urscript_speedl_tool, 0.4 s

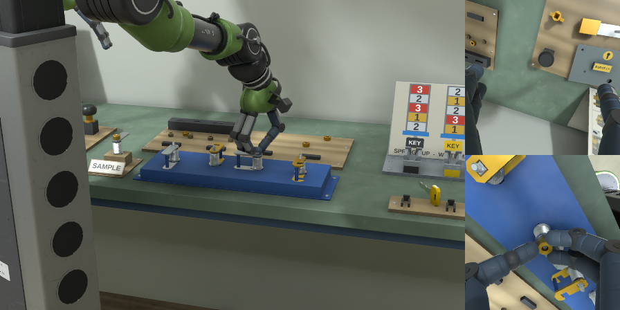R 44 498 1327, -5 100 -5, -74 -7 -67, 7, tips 0 -12 129, 12 12 130, -12 12 130. L -368 337 1613, 14 99 -2, -98 15 10, 126, tips 0 75 145, 12 -74 147, -12 -74 147. Base. Camera 552, -1 35 94, 100 1 0

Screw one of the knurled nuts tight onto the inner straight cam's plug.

speedl(in_tool([0.001, 0.003, 0.001, -0.03, -0.06, 0.83]), a=5) # right
rq_move(255) # right
set_thumb([0.000, 0.005, -0.002]) # right
set_index([0.000, -0.006, -0.003]) # right
set_middle([0.000, -0.005, -0.002]) # right
speedl(in_tool([0.000, 0.000, 0.000, 0.00, 0.00, 0.00]), a=5) # left
rq_move(0) # left
set_thumb([0.000, 0.000, 0.000]) # left
set_index([0.000, 0.000, 0.000]) # left
set_middle([0.000, 0.000, 0.000]) # left
set_base([0.000, 0.000, 0.000])
